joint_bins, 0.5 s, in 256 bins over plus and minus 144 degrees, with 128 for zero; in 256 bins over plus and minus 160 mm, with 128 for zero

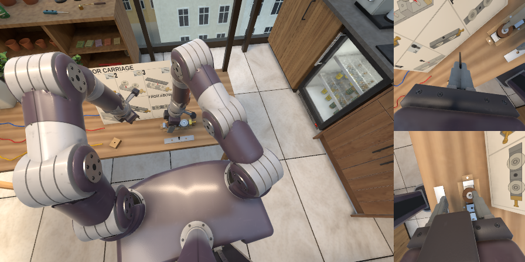R joints -19 68 -16 115 76 18 -138, 439 16 62, 4 34 -94, 99 -12 0, 60. L joints -2 21 35 102 -4 1 130, 478 172 152, 34 -1 -94, -79 -55 -28, 4. Torso joints 851. Camera 3 -15 826, 43 -11 -90, -26 -97 0

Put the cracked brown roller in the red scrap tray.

129 134 129 120 123 129 132 162 128 128 128 128 128 128 128 0 128
